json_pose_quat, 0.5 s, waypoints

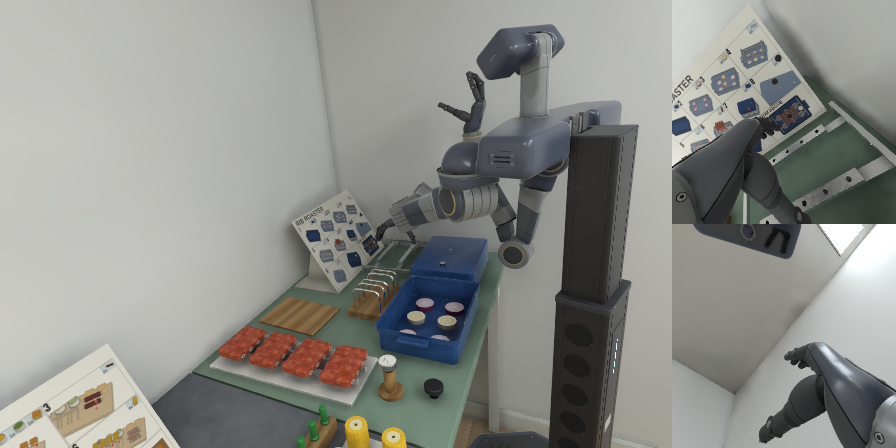R 334 -157 630, 66 13 74, -69 -27 67, 96, tips 15 -12 123, 21 106 124, 4 106 125, -13 107 122, -28 104 102. L 603 -132 87, 7 3 -100, -94 -33 -8, 96, tips 15 23 117, 21 -116 118, 4 -118 119, -13 -118 115, -28 -115 94. Base. Camera -374 971 694, 73 -60 -33, -66 -73 -13
{"right": {"position": [0.334, -0.157, 0.630], "rotation": [0.544, 0.245, 0.264, 0.757], "gripper": 0.096, "thumb": [0.015, -0.012, 0.123], "index": [0.021, 0.106, 0.124], "middle": [0.004, 0.106, 0.125], "ring": [-0.013, 0.107, 0.122], "little": [-0.028, 0.104, 0.102]}, "left": {"position": [0.603, -0.132, 0.087], "rotation": [0.032, -0.816, 0.577, -0.020], "gripper": 0.096, "thumb": [0.015, 0.023, 0.117], "index": [0.021, -0.116, 0.118], "middle": [0.004, -0.118, 0.119], "ring": [-0.013, -0.118, 0.115], "little": [-0.028, -0.115, 0.094]}, "base": [0.000, 0.000, 0.000]}

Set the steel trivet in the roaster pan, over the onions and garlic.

{"right": {"rotation": [0.544, 0.245, 0.266, 0.757]}, "left": {"position": [0.600, -0.128, 0.034], "rotation": [0.033, -0.818, 0.574, -0.022], "thumb": [0.015, 0.024, 0.117], "little": [-0.028, -0.115, 0.095]}}
